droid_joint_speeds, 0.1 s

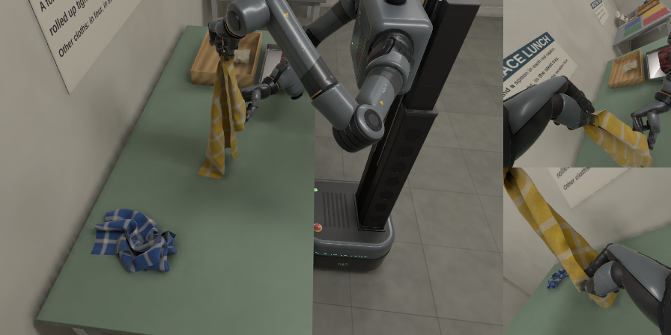R joints 38 23 -72 107 -19 -46 143, 485 211 190, 13 91 -39, 99 -14 0, 0, tips 16 37 124, 24 49 125, 6 49 125, -13 41 58. L joints 39 78 -2 115 109 -76 -10, 530 231 427, 13 -17 -98, -55 81 -21, 0, tips 16 -37 125, 24 -52 125, 6 -51 126, -14 -43 56. Torso joints 669. Base. Camera 391 1151 963, 5 -68 -73, -100 -8 1

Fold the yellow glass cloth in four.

[0.21, 0.48, 0.02, 0.46, 0.48, -0.17, -0.27, 1.00, 0.000, 0.000, 0.000, 0.000, 0.000, 0.000, 0.000, 0.000, 0.000, -0.001, 0.011, -0.009, -0.02, 0.00, 0.01, -0.06, 0.01, -0.02, -0.07, 1.00, 0.000, 0.000, 0.000, 0.000, 0.000, 0.000, 0.000, 0.000, 0.000, 0.000, 0.000, 0.000, 0.004, 0.000, 0.000, 0.00]
